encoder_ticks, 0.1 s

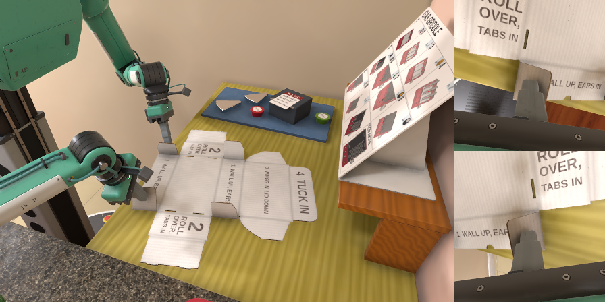R joints 18 45 -49 123 47 -74 49, 419 -141 55, 15 37 -92, 16 -92 -35, 0. L joints 0 26 -36 129 22 -88 59, 385 96 56, 26 -30 -92, 15 -93 35, 0. Torso joints 813. Base. Camera 771 -601 617, -21 76 -61, 96 27 0
2253,2555,1492,3452,2582,1207,2609,0,2047,2339,1636,3518,2301,1044,2723,0,813,0,0,2048

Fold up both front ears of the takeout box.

2249,2522,1472,3435,2547,1206,2619,0,2053,2311,1612,3486,2273,1057,2724,0,813,0,0,2048
